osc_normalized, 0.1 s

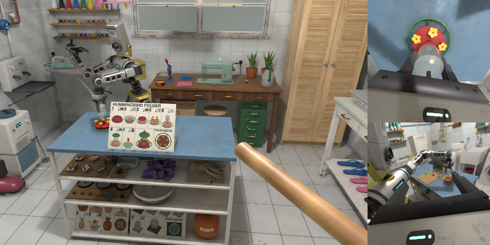R 367 -153 446, -22 97 -7, 97 23 6, 110. L 439 493 144, 0 0 -100, 80 60 0, 56. Base. Camera 952 2350 880, -50 -76 -42, -84 55 0

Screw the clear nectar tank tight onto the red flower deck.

[0.000, 0.000, 0.000, 0.000, 0.000, 0.000, -1.00, -0.003, 0.000, -0.022, 0.000, 0.000, 0.000, 0.15, 0.000, 0.000, 0.000]
